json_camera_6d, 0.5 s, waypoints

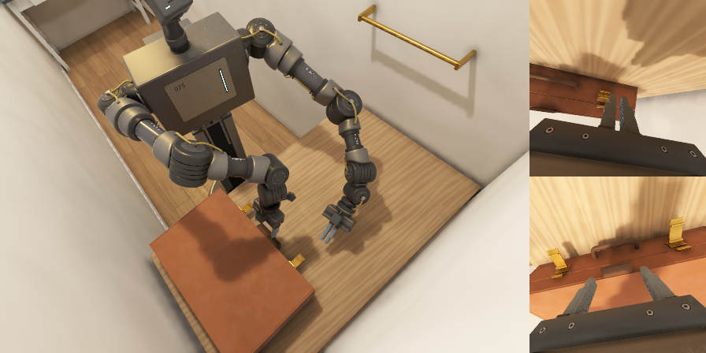R 4 179 1038, -9 65 76, 65 61 -45, 78. L 226 232 1064, -47 84 25, 72 53 -45, 8. Base. Camera 1927, -14 -48 -87
{"right": {"position": [0.004, 0.179, 1.038], "rotation": [0.753, -0.453, 0.476, 0.651, 0.613, -0.447], "gripper": 0.078}, "left": {"position": [0.226, 0.232, 1.064], "rotation": [0.509, 0.032, 0.860, 0.718, 0.535, -0.445], "gripper": 0.008}, "base": [0.000, 0.000, 0.000]}

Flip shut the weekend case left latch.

{"right": {"position": [-0.035, 0.208, 1.013], "rotation": [0.768, -0.514, 0.382, 0.641, 0.609, -0.468], "gripper": 0.078}, "left": {"position": [0.192, 0.263, 1.087], "rotation": [0.507, -0.011, 0.862, 0.725, 0.546, -0.419], "gripper": 0.000}, "base": [0.000, 0.000, 0.000]}
